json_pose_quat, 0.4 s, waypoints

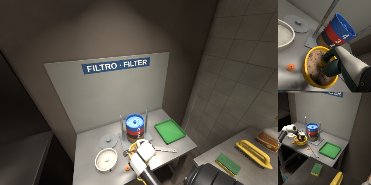R 358 -309 89, -1 0 -100, 87 -50 0, 16, tips 15 32 124, 24 63 126, 7 62 125, -10 43 56, -22 42 51. Base. Camera 60 -61 790, 66 -54 -52, -63 -78 0
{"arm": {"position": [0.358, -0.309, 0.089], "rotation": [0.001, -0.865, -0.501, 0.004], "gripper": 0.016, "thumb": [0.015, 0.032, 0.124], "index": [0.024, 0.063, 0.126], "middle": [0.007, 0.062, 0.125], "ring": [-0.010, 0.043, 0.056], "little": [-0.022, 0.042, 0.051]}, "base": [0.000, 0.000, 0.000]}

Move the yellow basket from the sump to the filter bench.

{"arm": {"position": [0.358, -0.309, 0.055], "rotation": [0.001, -0.867, -0.499, 0.002], "gripper": 0.002, "thumb": [0.017, 0.046, 0.120], "index": [0.022, 0.055, 0.122], "middle": [0.006, 0.057, 0.122], "ring": [-0.010, 0.041, 0.057], "little": [-0.021, 0.041, 0.051]}}
